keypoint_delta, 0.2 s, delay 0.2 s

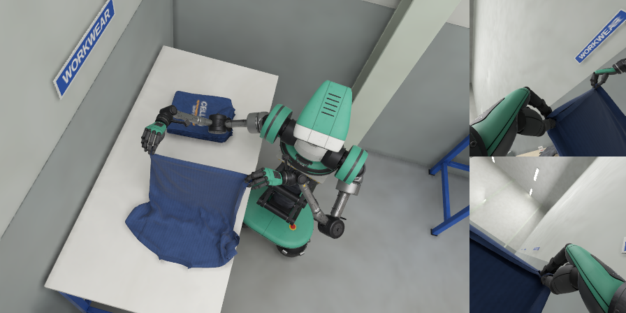R -175 1433 880, -25 46 -85, -14 -89 -44, 0, tips 14 40 124, 21 48 125, 6 50 127, -13 47 122, -28 49 109. L 234 1436 770, -87 45 -18, 44 89 11, 0, tips 15 -37 126, 21 -52 126, 9 -52 128, -12 -47 122, -28 -49 109. Base. Camera 2623, 10 85 52, 99 -12 0

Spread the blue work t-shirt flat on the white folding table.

R502530510504518512503520509t505531484i498483491m499488494l500500500 L499529515513519501509521500t504463482i499518491m496513492r500499500l500500500 B500500500
